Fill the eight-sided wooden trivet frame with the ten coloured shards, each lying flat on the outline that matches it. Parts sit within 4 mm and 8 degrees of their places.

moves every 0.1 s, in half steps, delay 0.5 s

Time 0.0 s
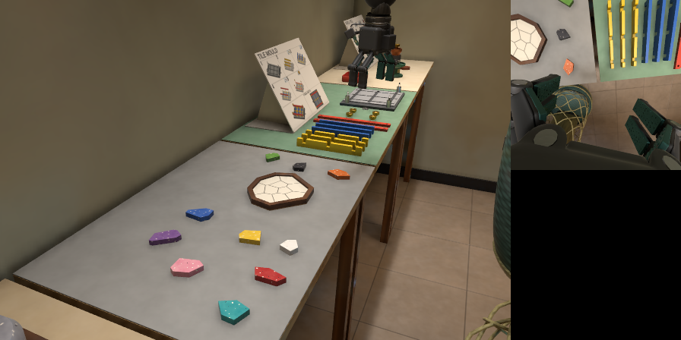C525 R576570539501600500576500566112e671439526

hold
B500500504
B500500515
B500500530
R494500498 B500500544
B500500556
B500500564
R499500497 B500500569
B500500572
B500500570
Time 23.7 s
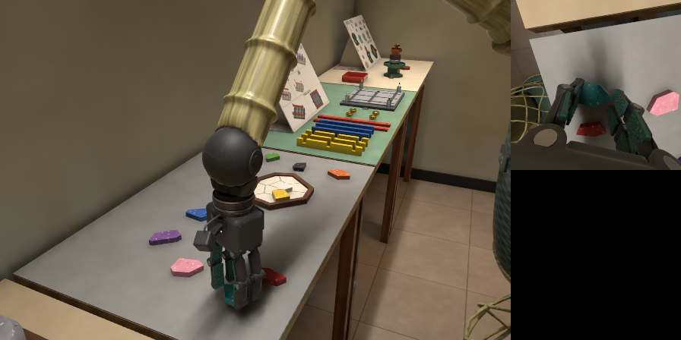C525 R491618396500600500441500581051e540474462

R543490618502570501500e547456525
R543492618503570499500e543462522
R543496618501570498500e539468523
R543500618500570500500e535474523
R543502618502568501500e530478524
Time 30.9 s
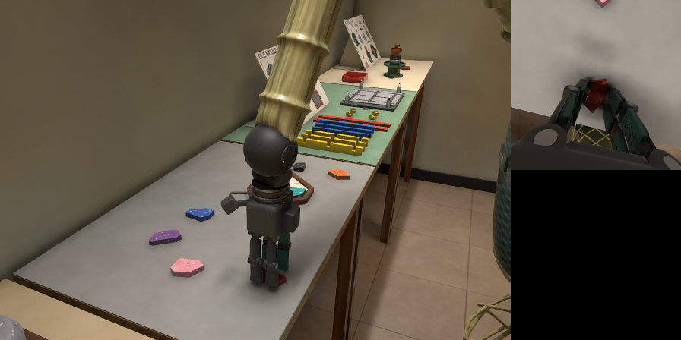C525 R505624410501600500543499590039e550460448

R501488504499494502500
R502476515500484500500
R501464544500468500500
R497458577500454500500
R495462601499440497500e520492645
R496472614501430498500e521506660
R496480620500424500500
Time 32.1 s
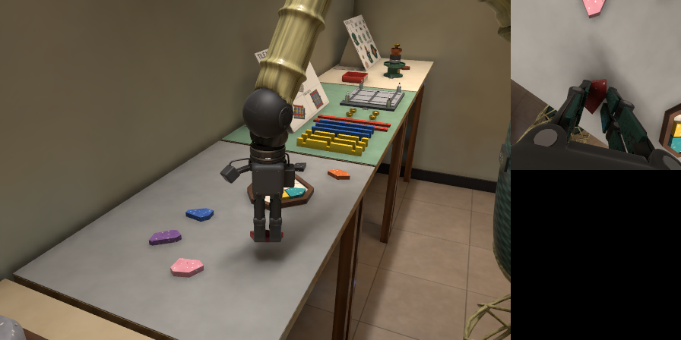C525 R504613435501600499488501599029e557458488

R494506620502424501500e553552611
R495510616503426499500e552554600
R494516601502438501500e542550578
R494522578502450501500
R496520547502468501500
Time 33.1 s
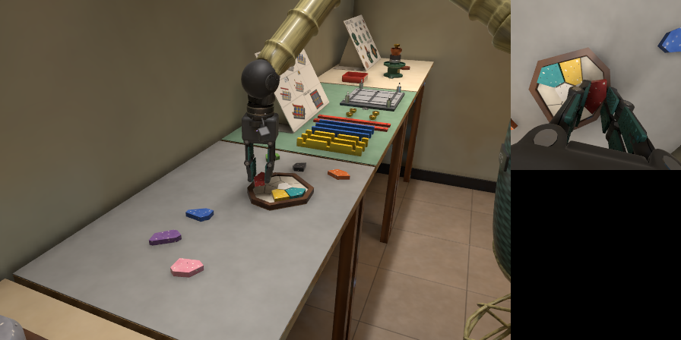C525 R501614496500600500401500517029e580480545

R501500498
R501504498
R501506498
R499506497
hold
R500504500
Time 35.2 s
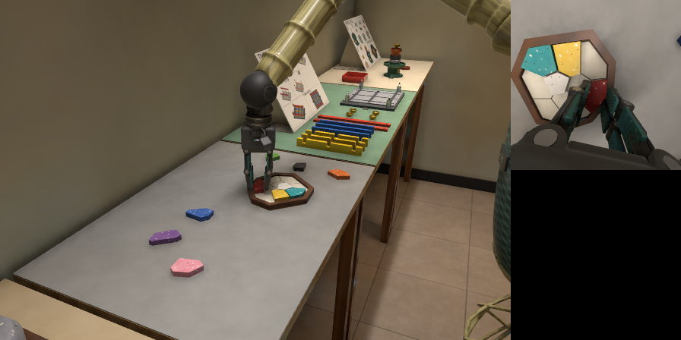C525 R500621498500600500400500510029e577484546

R497476497500502500500e511496506
R494474492500506500500e504490495
R479474474501514498517
R455470450500526500500
R434472431500536500500
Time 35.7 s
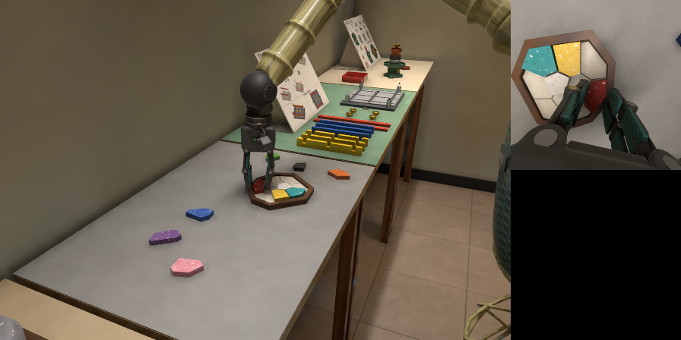C525 R500620498500600500401500510037e577483546

R423480419500544500500e431490426
R420488414500550500500e425498418
R419494412500552500500e427500412
R419500412499550502500e428506408
R417504411499550502500e431512405
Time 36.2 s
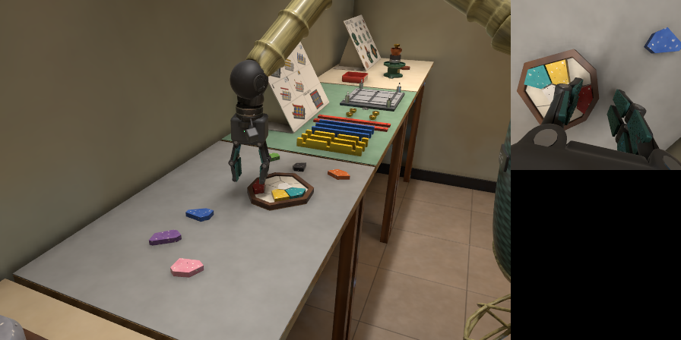C525 R493613490500600500403500525054e575480541

R417508411499550502500e434518404
R417514411501550503500e436526402
R425518420501546503500
R441524435499538502500
R459526458499528502500
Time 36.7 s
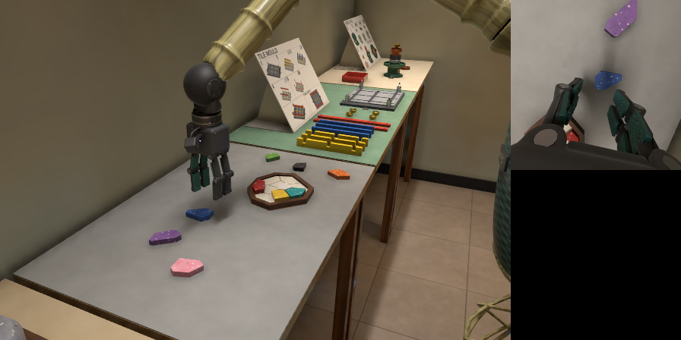C525 R471611466501600500425501567054e555479518

R477524480499516502500
R492514493
R500506500499502502500
hold
hold
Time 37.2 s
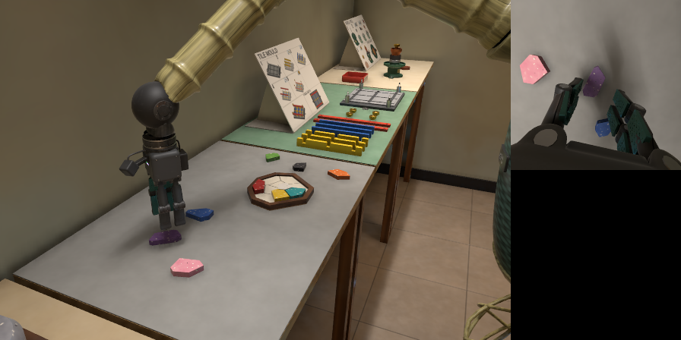C525 R451616445501600500459500591054e539487493

R500500500
R501506498500502500500
R503514497500506500500
R505520497500506500492
R503522499
R501518498500500500492
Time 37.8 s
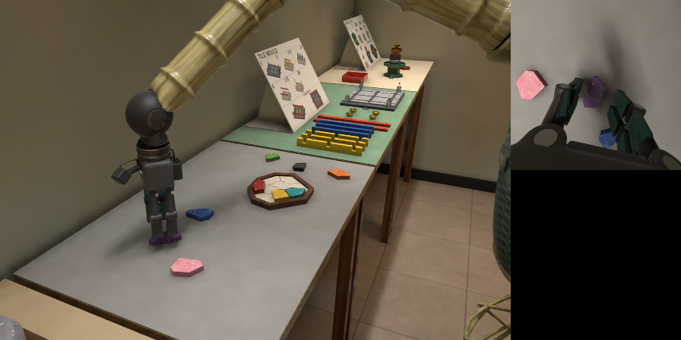C525 R449619443500600500464500593054e536490489

R501510498
R501502498500500500486
R500500500
R500500500
hold
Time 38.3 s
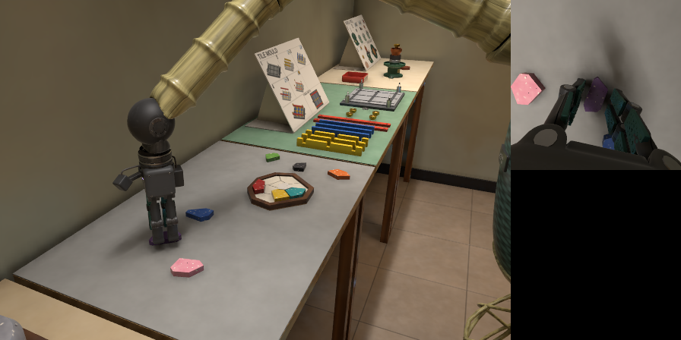C525 R450623443501600500467500594043e535492488

R502494501500504500500e503498505
R503486503500510500500e505490504
R512476514500522500500e513472504
R526466529500540500500e524454510
R541462544500556500500e534440511
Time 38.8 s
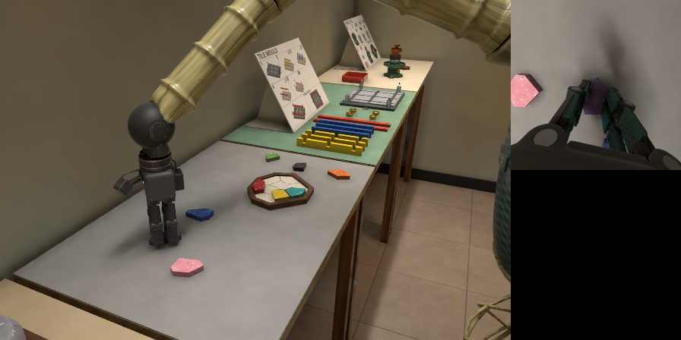C525 R450624443501600500467501594032e534492488

R550468555500568500500e539434508
R554474561500574500500e539436504
R556480562501576498500e537440501
R558484562501576498500
R557486564500576500500
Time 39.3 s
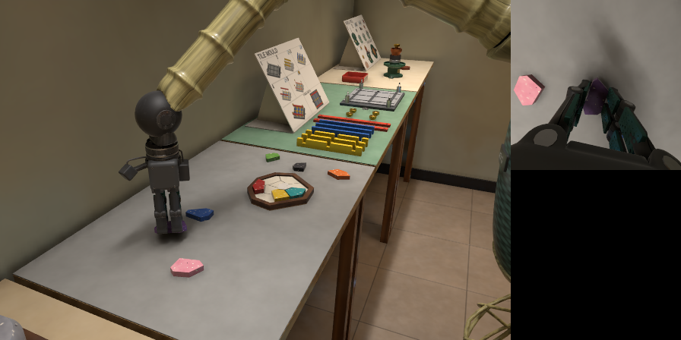C525 R454618447500600500490500600032e538486489

R557488564500574500500
R557490564501574498500
R557492564501576498500e530462491
R556494564500576500500
R557498564500576500500
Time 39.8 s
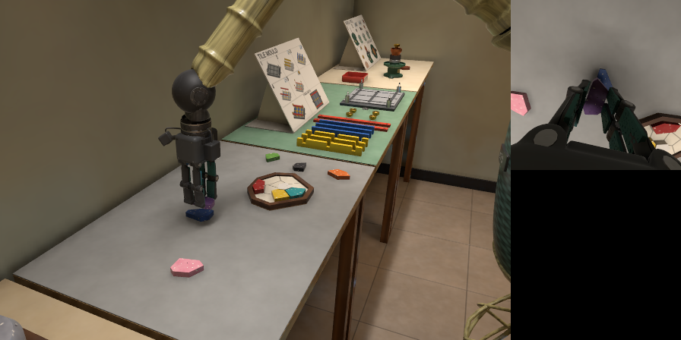C525 R469613464500600500558500582031e548469490

R557498564500576500500
R558500562501574498500
R557502564501574498500e515482492
R557506564502576501500e511486497
R557510564502576501500e509490497
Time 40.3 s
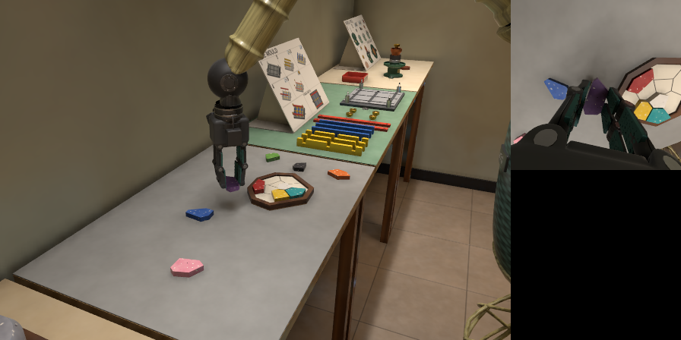C525 R485611482500600500597500523031e557457488

R553514557500568500500e503498497
R542518547500556500500e496504499
R527518534502540501500e492506500
R516516516501524498500
R507510504501510498500
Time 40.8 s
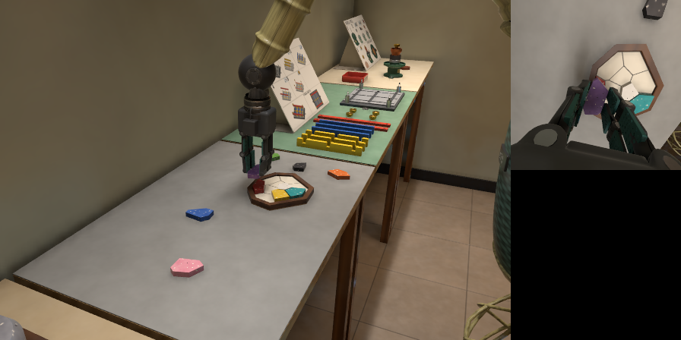C525 R501612500500600500588500452031e562451486

hold
R500500500
hold
hold
R501502498500502500500
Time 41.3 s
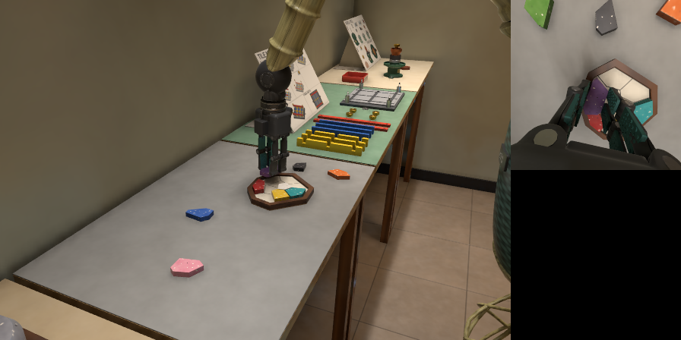C525 R509617509501600500562500421031e562452486

R502504494
R502506492498502499500
R499508496
R500508500
R500508500
R501508498
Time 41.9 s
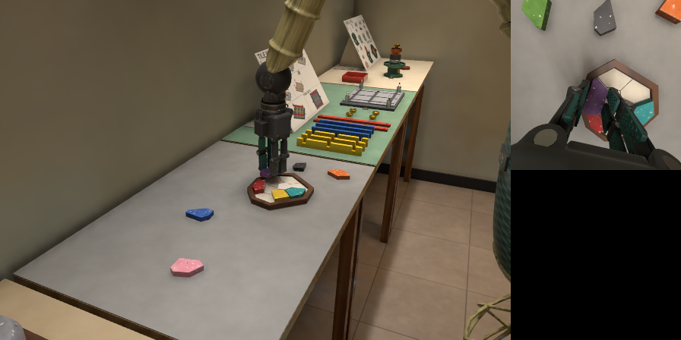C525 R509617509501600500561500421031e561452486

R501510498
R498508499
R495506503
R495504503
R497504501
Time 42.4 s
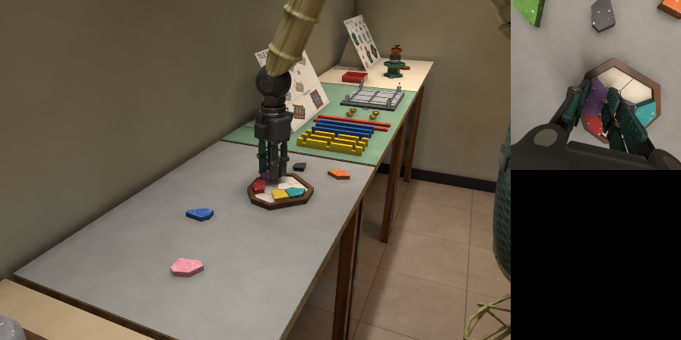C525 R509619508501600499560499420031e560454487

hold
hold
hold
R500500500500500500510
R500500500500500500508
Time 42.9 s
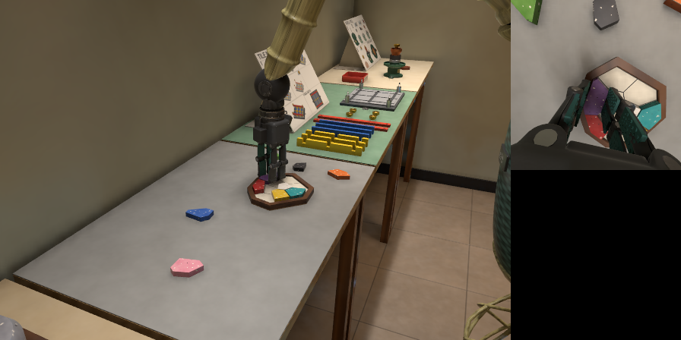C525 R508622509501600499560499420031e558455487

hold
hold
R501494498
R501484498
R502476501500504500500
R503472503500508500500
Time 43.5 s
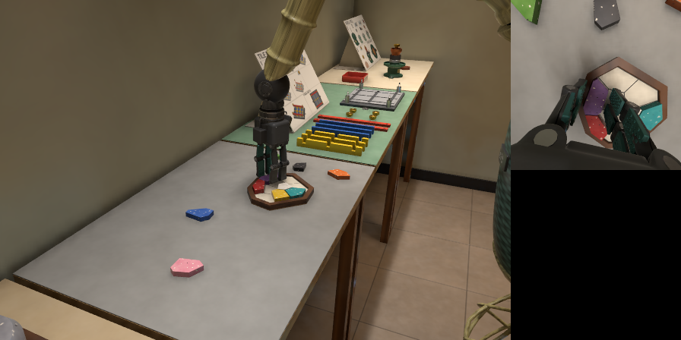C525 R508622509501600499560499420040e558456487

R515468517500516500521
R538466539500530500500
R559472560500542500500
R572490577500552500500e531484535
R570510577500554500500e520500542
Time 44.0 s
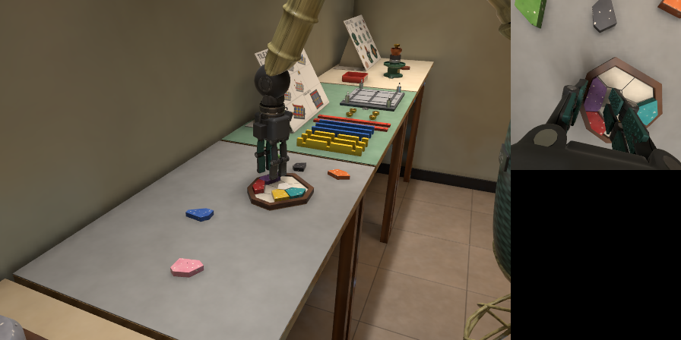C525 R509618509501600499559499419040e560454486

R558530562500546500500e503514539
R539534542501534498500e489520528
R519528521503520499500e486518517
R506518506503508499500
hold
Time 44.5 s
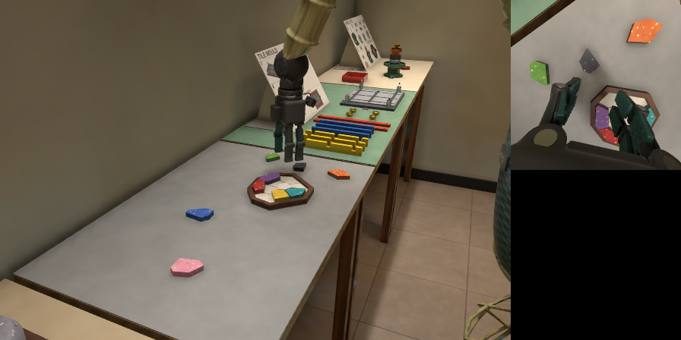C525 R522612524500600499526499403061e568448490

R498500499500500500500
hold
hold
R500508500
R498516499500500500492
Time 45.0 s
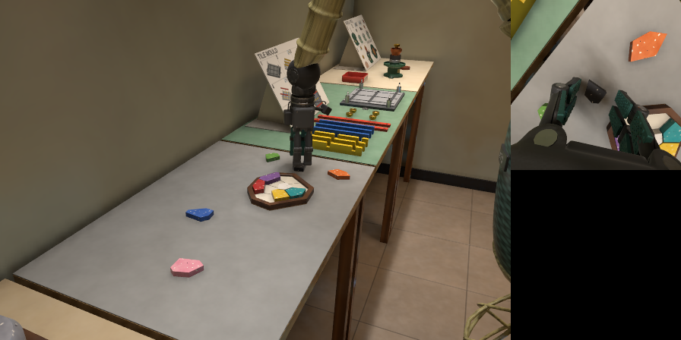C525 R529620532501600499503499400061e567452498

R498520499
R498518499500500500489
R500512500
R500506500500500500486
hold
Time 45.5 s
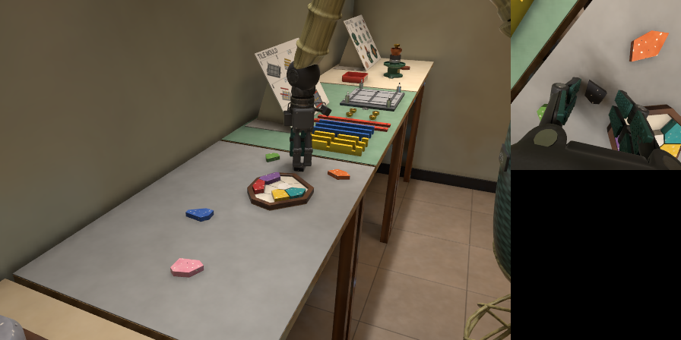C525 R529621532501600499503499400061e566452498

hold
R501500498
R501498498502498501500
R501496498502492501500
R501490498500486500500
